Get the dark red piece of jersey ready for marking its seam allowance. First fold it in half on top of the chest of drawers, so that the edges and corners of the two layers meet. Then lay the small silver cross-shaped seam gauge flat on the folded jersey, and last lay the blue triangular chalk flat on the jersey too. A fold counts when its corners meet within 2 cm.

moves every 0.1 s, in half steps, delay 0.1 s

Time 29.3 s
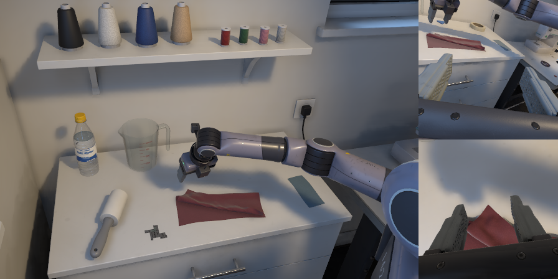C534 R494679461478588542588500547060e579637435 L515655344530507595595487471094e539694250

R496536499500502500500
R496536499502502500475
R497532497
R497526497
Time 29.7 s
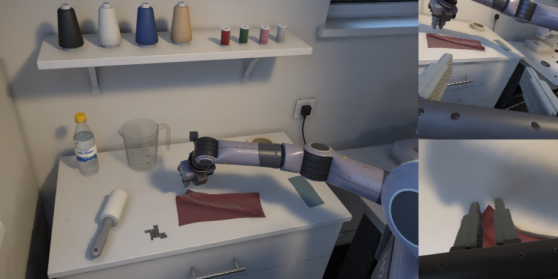C534 R493687460478588543589500546020e578640433 L515655344530507595595487471094e539694250

R498522500
R500518500
R502514500
R500508500
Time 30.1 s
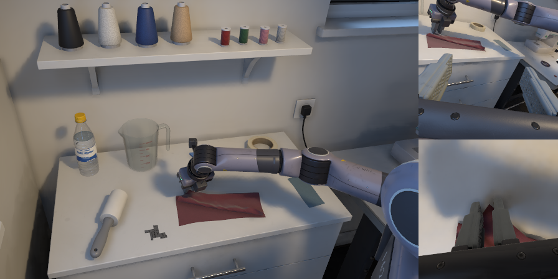C534 R493692460478587543589499546017e577642433 L515655344530507595595487471094e539694250

hold
hold
R502506500498500500491
R502506500498500500491
R500506500500500500491
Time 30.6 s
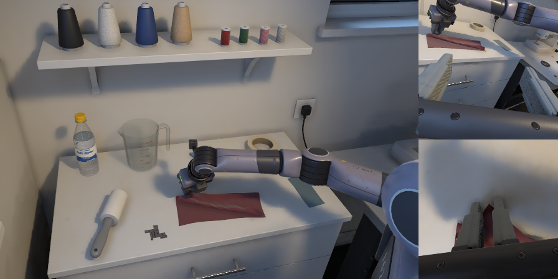C534 R493692460478587543589500546017e577643433 L516655343530507595595487471094e539694250

hold
R502506500500500500495
hold
hold
